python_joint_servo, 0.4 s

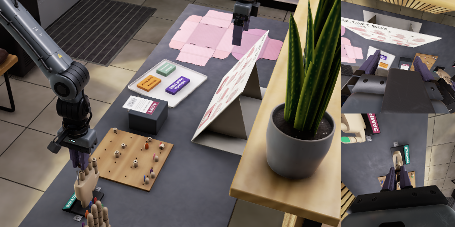R joints 2 92 -43 92 -48 1 1, 274 -615 188, 0 1 -100, -100 -1 0, 15. L joints 44 -20 -25 66 10 -114 22, 575 -54 377, 0 0 -100, 0 -100 0, 94. Torso joints 630. Base. Camera 821 -1441 1163, -25 73 -63, 94 35 3
right.servo_j([0.028, 1.603, -0.757, 1.599, -0.844, 0.020, 0.012])
right.gripper.move(0.015)
left.servo_j([0.773, -0.348, -0.433, 1.156, 0.175, -1.992, 0.384])
left.gripper.move(0.094)
torso.move(0.630)
base.move(0.000, 0.000, 0.000)

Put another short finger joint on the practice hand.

right.servo_j([0.027, 1.545, -0.755, 1.549, -0.844, -0.007, -0.023])
right.gripper.move(0.000)
left.servo_j([0.773, -0.347, -0.433, 1.157, 0.175, -1.992, 0.384])
